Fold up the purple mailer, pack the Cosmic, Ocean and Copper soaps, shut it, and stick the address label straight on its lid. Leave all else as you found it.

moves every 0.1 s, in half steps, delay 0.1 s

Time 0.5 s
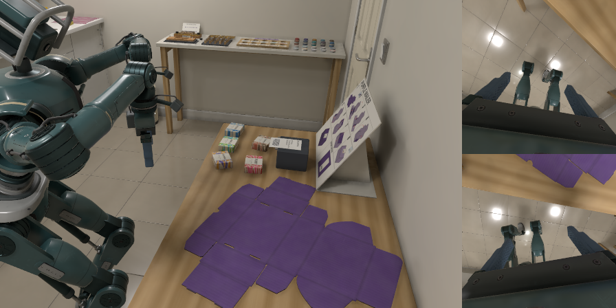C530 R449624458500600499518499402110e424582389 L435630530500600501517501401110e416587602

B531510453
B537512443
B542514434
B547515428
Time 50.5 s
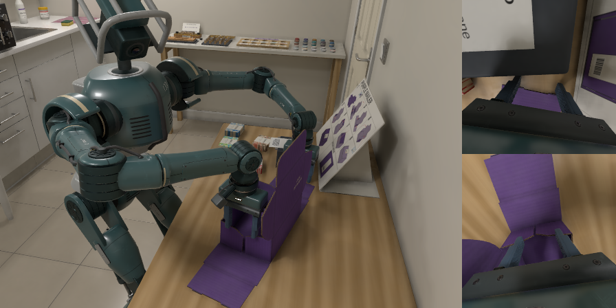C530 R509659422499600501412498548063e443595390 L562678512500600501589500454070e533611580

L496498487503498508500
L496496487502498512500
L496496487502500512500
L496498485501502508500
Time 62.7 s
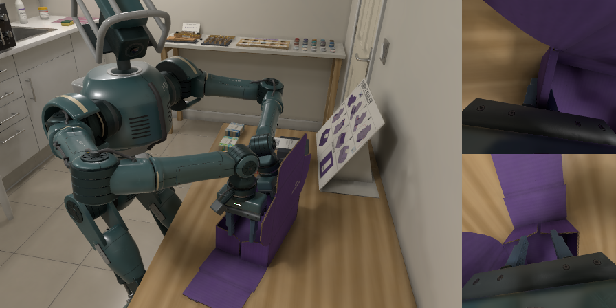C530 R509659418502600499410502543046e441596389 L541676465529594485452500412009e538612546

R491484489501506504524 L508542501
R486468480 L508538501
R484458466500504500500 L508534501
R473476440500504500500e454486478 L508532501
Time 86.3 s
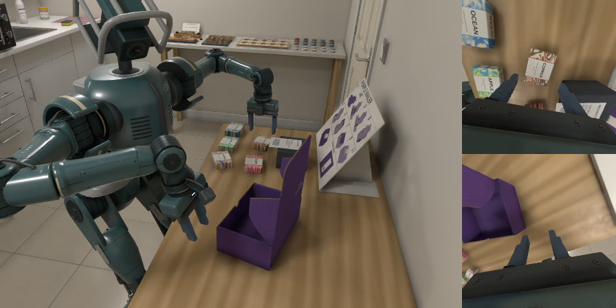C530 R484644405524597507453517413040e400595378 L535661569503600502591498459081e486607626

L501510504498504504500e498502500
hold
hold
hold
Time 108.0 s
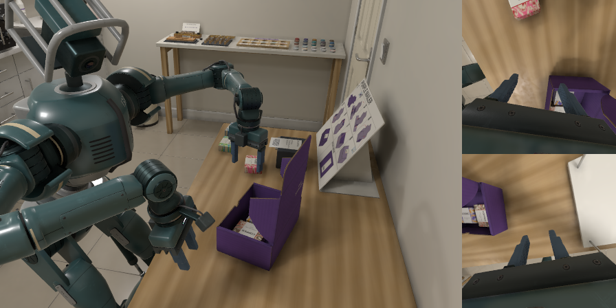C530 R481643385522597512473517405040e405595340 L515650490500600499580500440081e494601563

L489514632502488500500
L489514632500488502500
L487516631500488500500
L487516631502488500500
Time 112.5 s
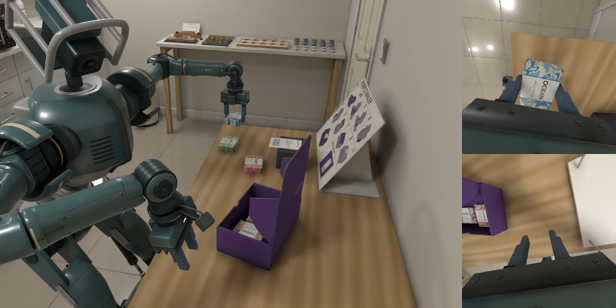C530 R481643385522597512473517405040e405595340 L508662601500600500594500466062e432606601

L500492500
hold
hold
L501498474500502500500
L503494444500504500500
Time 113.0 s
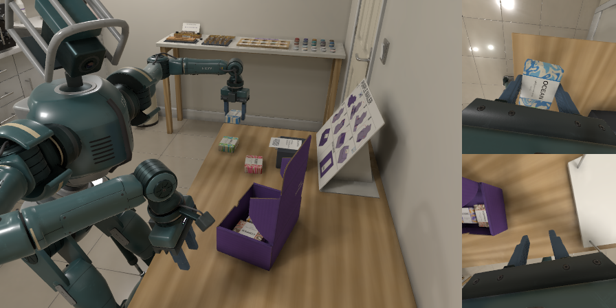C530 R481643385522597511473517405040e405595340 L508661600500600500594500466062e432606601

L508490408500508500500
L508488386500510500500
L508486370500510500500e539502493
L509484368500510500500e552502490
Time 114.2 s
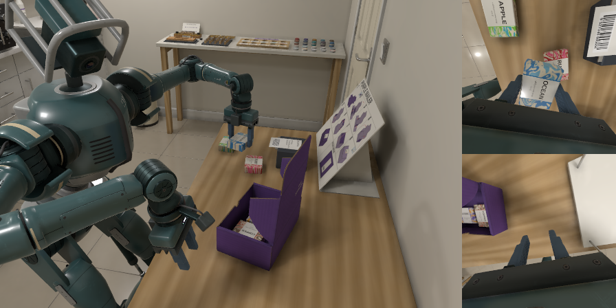C530 R481643385522597511473517405040e405595340 L512653525500600501585500448062e474603585

L509484366498510500500e593484415
L509484366500510500500
L509486366500512500500
L511488366498510500500
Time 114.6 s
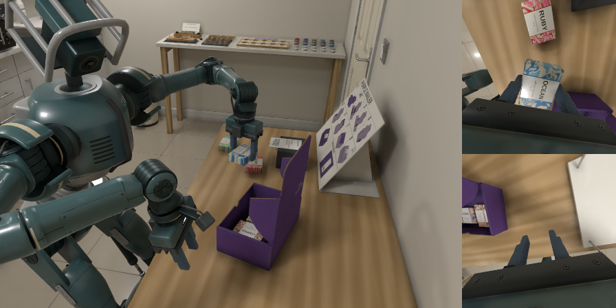C530 R481643385522597511473517405040e405595340 L514650497500600501581501442062e492600565

L513488367498508500500
L517488369
L526492372498490500500e536484378
L535498380498478500500
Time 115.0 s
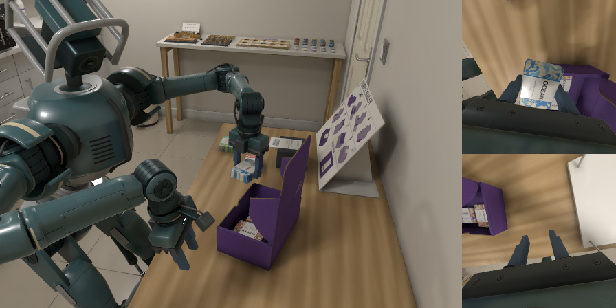C530 R481643385522597511473517405040e405595340 L516648469499600501579501438062e502598539

L536508404498474500500
L529522433500478498500
L519544464498486498500
L512562485
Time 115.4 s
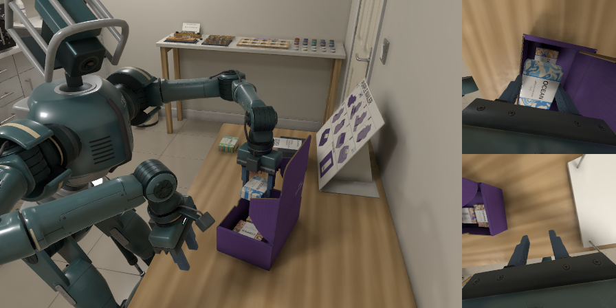C530 R481643385522597511473517405040e405595340 L522651451500600501588500452062e504600523

L506566499500498500500
L502560500
L500552500
L502544502
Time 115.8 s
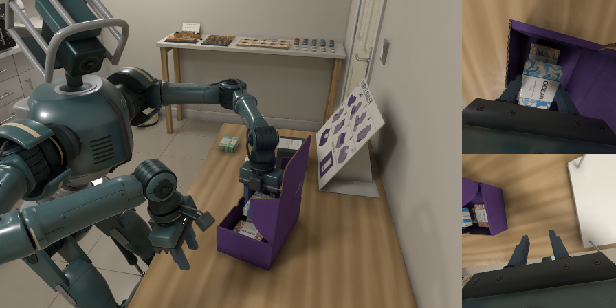C530 R481643385522597512473517405040e405595340 L523665450500600500588500453062e504606522

L500526502
hold
L500500500
hold
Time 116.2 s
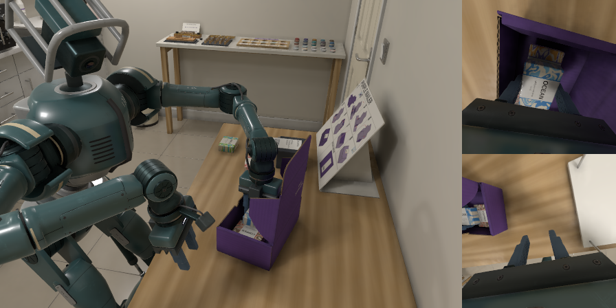C530 R481643385522597512473517405040e405595340 L523669450500600500588500453062e504608522

R504502502502500500460 L500500500500500500510
R520506519508504497500 L500500500500500500509
R543512542517508494500 L500496500
R570520567528514489500 L500478500
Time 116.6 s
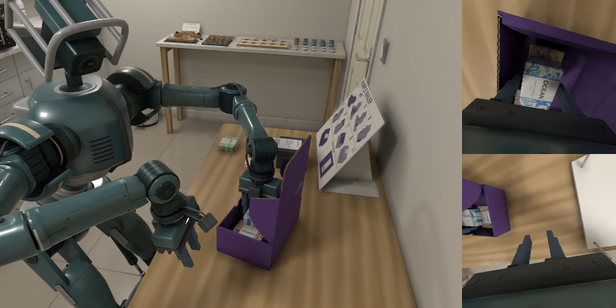C530 R485645388524596517471523407023e408595340 L523669450500600500588500453071e504607522

R592526584536518486500 L500454500
R599530591540518485500 L500428500
R596528589540518485500e561528524 L498410502498500500479
R574522570532516488500e550526522 L489394507495500491500
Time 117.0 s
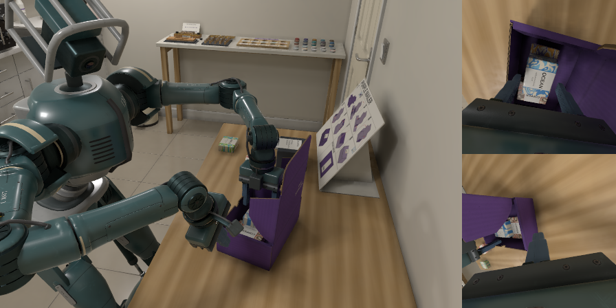C530 R505651406536586537464550421000e422601345 L523656450500600500588500453063e504601523

R550514549521510491500e532518516 L480386512492500483500
R525506525511506493500e515510508 L472382515489500476500
R511502507e506508503 L472386515487500474500
Re500504500 L485392506487500476500
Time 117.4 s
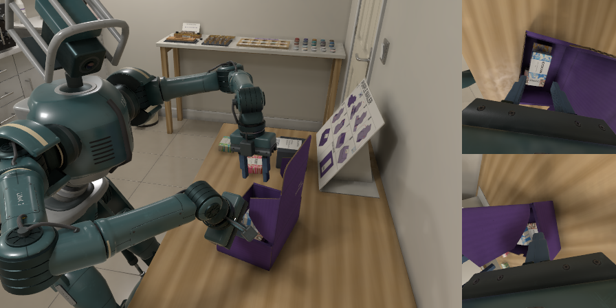C530 R512653412542580543462559428000e426604347 L518632453516598492587482454050e502590531

R500500500 L506400497489500478500
L535406480491500479500
L555408467490500481500
L563414462490500483500
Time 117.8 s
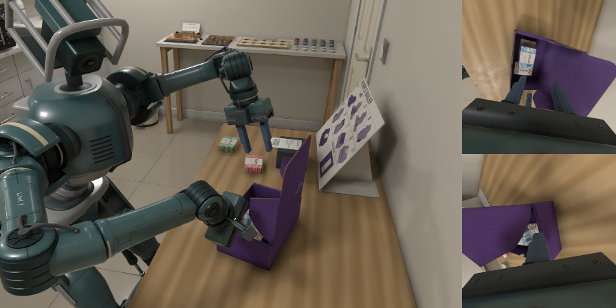C530 R512653412542580543462559428000e427604347 L524611449530594484583466456050e500580530

L563424464492500483500
L561448467494500487500
L558472469495500491500
L552494474
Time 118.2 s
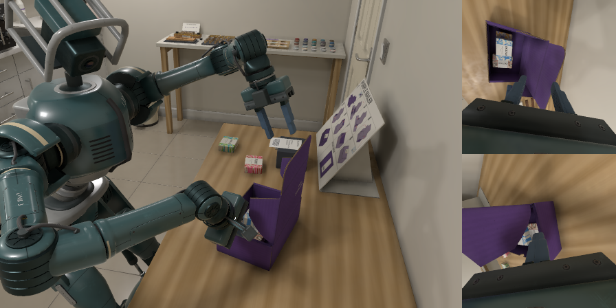C530 R512653412542580543462559428000e426604347 L537600442538590480580457458050e499576522

L543502479
L526502487
hold
L502500498
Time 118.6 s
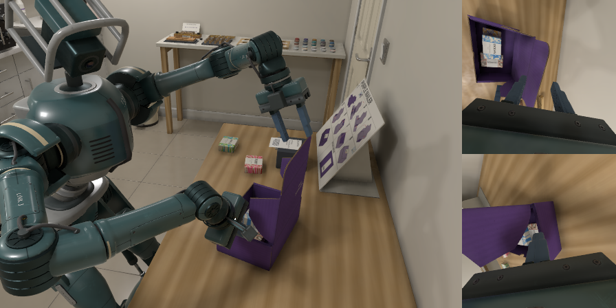C530 R512653412542580543462559428000e426604347 L543600439538590479580456458050e499577517

hold
hold
hold
R502514500 L504514499502500502480
R504526502 L508528497503500504500
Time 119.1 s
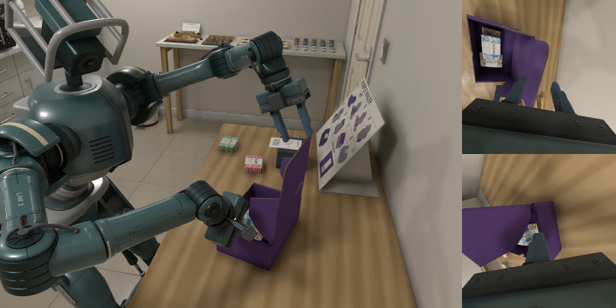C530 R512653412542580543462559428000e427604347 L543601439538590480580457458050e499577517

R504534502 L513540494503500506500
R504532502 L513542494503500506500
R504530502 L511540493503500506500
R504532501 L509532495503500504470
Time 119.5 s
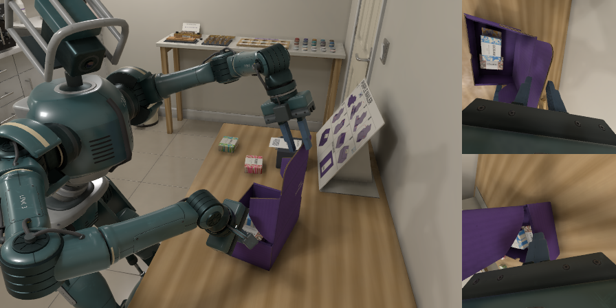C530 R512658413543579543463559429000e427607347 L545609437534592482582461457030e500581514

R504534501500500502500 L508520497
hold
L504504499
hold
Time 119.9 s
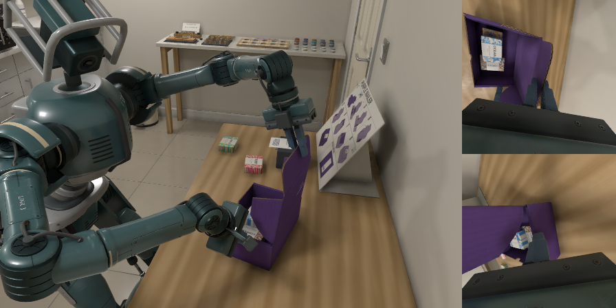C530 R513659413544578545464561430000e427608347 L545612437533593483582463456004e500582513

hold
L506498499497500496500
L508502497490500483500
L510508497482498467500
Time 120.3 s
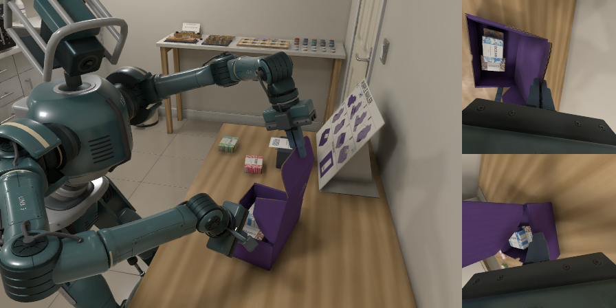C530 R513659413544578545464561430000e427608347 L545612437536592482581460457003e501582515

L510514497477498457500
L510518497476498455500
L510522497476500455500
L512526498476500455500
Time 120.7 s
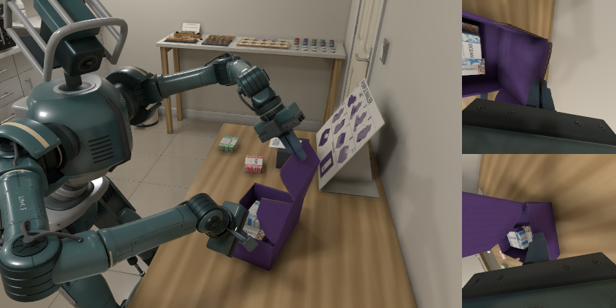C530 R513659413544578545464561430000e427608347 L546615437561572468564431466003e502586528

L515530496475500457500
L515532496477500459500
L515532496478500463500
L512530498482500467522e503538510
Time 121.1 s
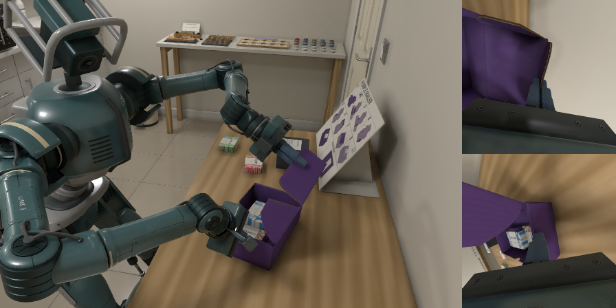C530 R513659413544578545464561430000e427608347 L548619436580543458538410480002e503595534

L510524499490500483500e501524506
L506516501497500496500
L504506499
hold
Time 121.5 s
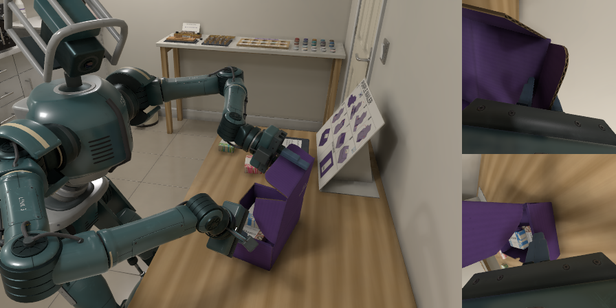C530 R513659413544578545464561430000e427608347 L549622436583533456530406484025e503598535

hold
L502502500501500504540
L489496507508500515540
L472486515515500528540
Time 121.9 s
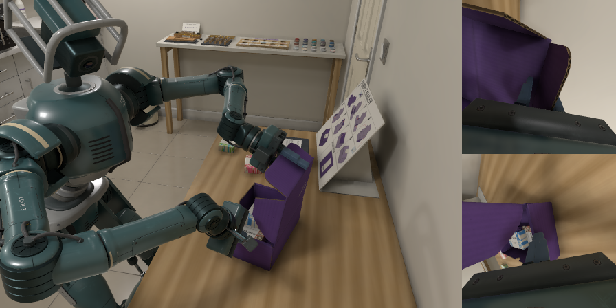C530 R513659413544578545464561430000e427608347 L548622436582538457534408482034e503597535

L461478521519500539540
L459474523522500545533
L469464518524500547500
L481450510526500550500
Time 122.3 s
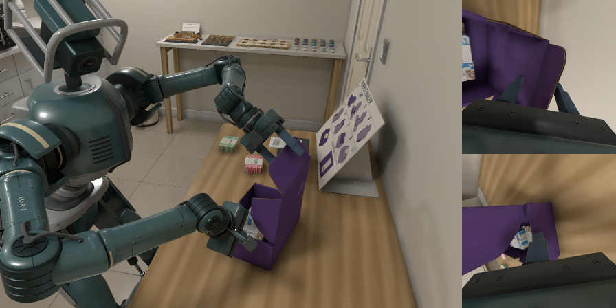C530 R513659413544578545464561430000e427608347 L540615441566566465559425469070e501586535

L492440503526500548500
L500436498522500545500
L517448490516502534500
L533462482509502523500
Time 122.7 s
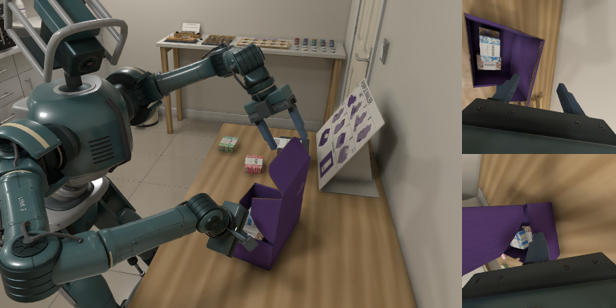C530 R513659413544578545464561430000e427608347 L539602441542588478578452459076e499577522

L543478479505500511500
L543486479503498504500
L530494488
L515500494
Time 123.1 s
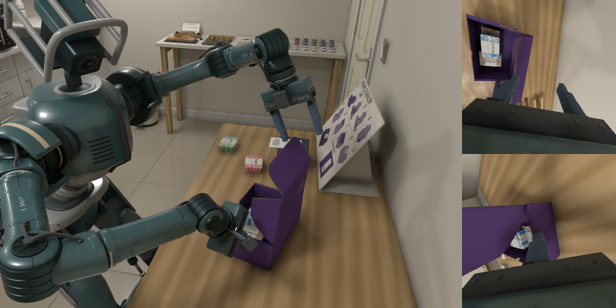C530 R513659413544578545464561430000e427608347 L545599437537591481580458458076e498575513

L508502499
hold
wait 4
L506504499
L508506499
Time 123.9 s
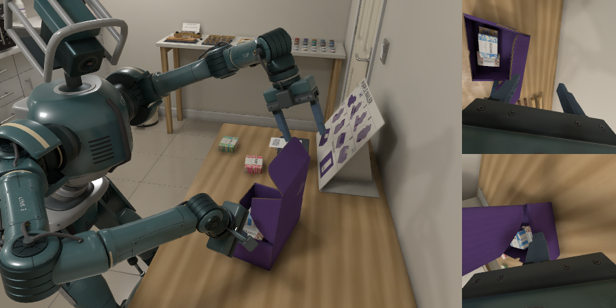C530 R513659413544578545464561430000e427608347 L546598437538591480580458458076e497575512

hold
hold
hold
L511524495501500504500
L517548492505500511504
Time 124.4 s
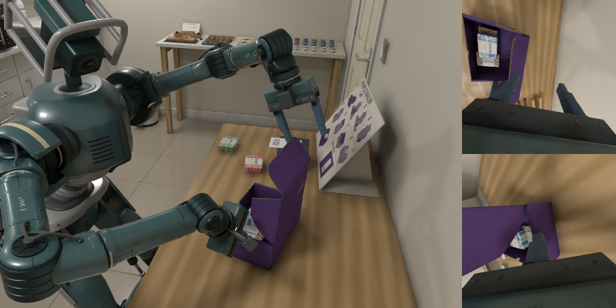C530 R513659413544578545464561430000e427608347 L547599437538591480580458458076e498576511

L519566492510500519500
R500530500 L513566496515500528500
L500558500514500530500
L487552506515500528500
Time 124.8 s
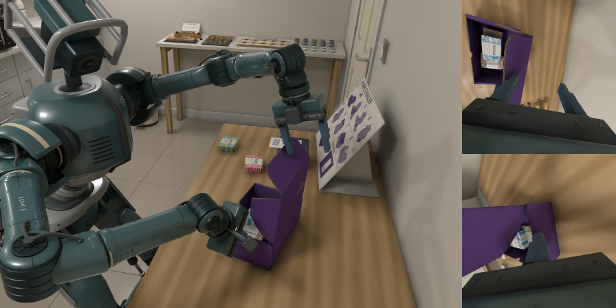C530 R513659413544578545464561430000e427608347 L549611436523597488586474455080e497581501

L480548512513500526500
L480546512513500524500
L483542510510500519500
L485536510506500513500
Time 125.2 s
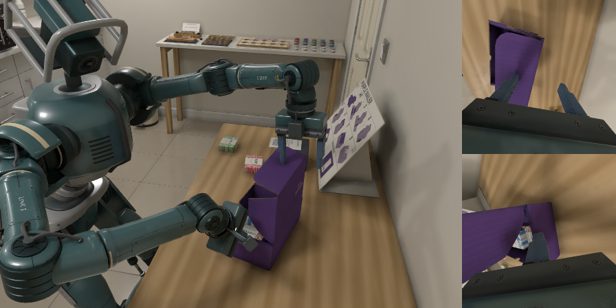C530 R513659413544578545464561430000e427608347 L544619438505600497588494454080e496584496

L485530510503500506500
L482528512501500504497
L478524513
L476520513500500500500
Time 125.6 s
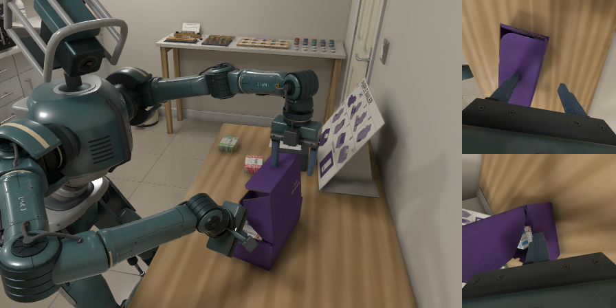C530 R513659413544578545464561430000e427608347 L540624440500600500588500453080e499587502

L474516515500500498489
L472518515500500498482
L465526520
L459536523498500498489
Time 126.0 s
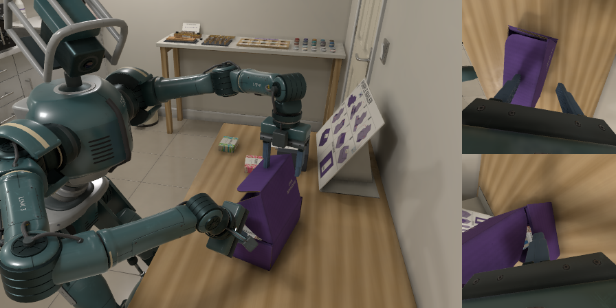C530 R513659413544578545464561430000e427608347 L533626444500600500588500453064e501588511

L457548523497500494500
L461556521493500489500
L467564518490500483500
L476564515487500476500
